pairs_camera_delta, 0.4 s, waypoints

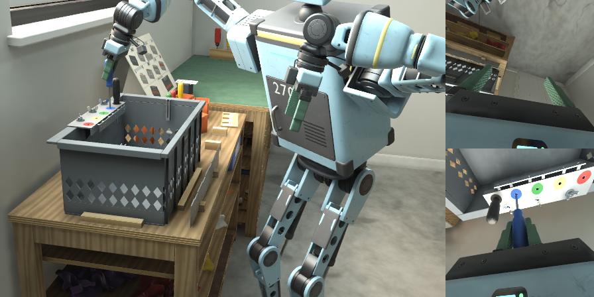R -377 -241 1558, -40 83 37, -15 34 -93, 25. L 163 -71 1106, -26 90 35, -3 35 -93, 110. Base. Camera 703, 5 -93 -36

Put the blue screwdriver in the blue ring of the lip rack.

R: position x=+0 y=+8 z=+3 grip=-13 | L: position x=+0 y=+0 z=+0 | base forward=+0 left=+0 turn_left=+0.0
